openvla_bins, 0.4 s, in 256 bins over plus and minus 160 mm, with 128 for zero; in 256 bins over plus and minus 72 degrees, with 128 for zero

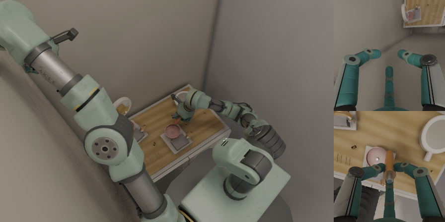R 69 30 1258, -23 35 91, 92 -23 33, 18, tips 0 -17 146, 15 9 146, -14 9 146. L -314 -130 660, -12 9 99, 84 54 5, 40, tips 0 28 147, 24 -14 146, -24 -14 147. Base. Camera 1265, -2 -52 -86

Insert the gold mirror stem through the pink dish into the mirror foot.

107 144 125 117 136 106 6 128 128 128 128 128 128 128 128 128 127 128 128 128 128 128 72 128 128 128 128 128 128 128 128 128 128 128 128
